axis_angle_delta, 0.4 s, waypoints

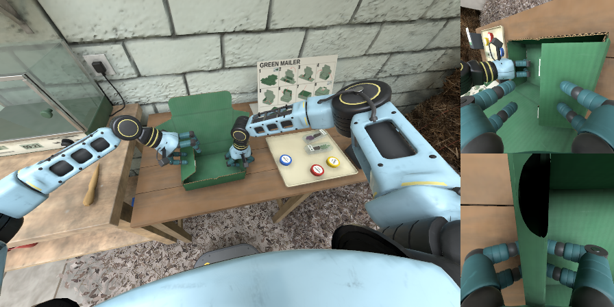R 481 -131 -2, 1 1 -100, -2 100 1, 3, tips 19 -11 107, 19 8 106, -19 8 107, -19 -11 107. L 475 51 136, 2 -67 -74, -3 74 -67, 61, tips 19 39 120, 19 -38 120, -19 -38 120, -19 38 120. Base. Head -12 54. Camera 121 -13 593, 57 -12 -81, -21 -98 0

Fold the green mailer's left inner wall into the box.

right position: 0.0 -0.3 -1.0; rotation: -0.59 0.80 -0.08 0.5; gripper: 0.0; thumb: 0.0 0.9 -0.7; index: 0.0 -1.2 -1.0; middle: 0.0 -1.2 -1.1; ring: 0.0 1.3 -1.1
left position: 0.1 -0.9 -1.5; rotation: 0.99 0.00 0.17 0.8; gripper: 6.0; thumb: 0.0 -0.1 0.0; index: 0.0 0.0 0.0; middle: 0.0 0.0 0.0; ring: 0.0 0.0 0.0
base: 0.0 0.0 0.0
